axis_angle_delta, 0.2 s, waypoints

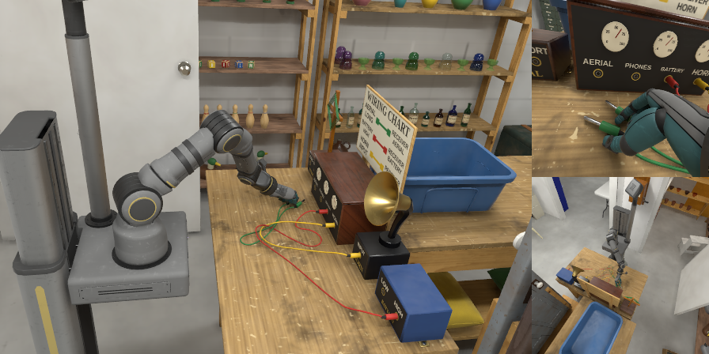R 525 323 12, 27 50 -82, 88 -48 0, 14, tips 13 21 105, 13 58 105, 6 37 62. Base. Camera 167 -993 847, 18 86 -48, 98 -17 6

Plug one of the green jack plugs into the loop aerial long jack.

position: 0.0 0.0 -0.1; gripper: 1.2; thumb: -0.1 0.3 0.0; index: 0.0 -0.3 0.0; middle: 0.0 0.0 0.0
base: 0.0 0.0 0.0
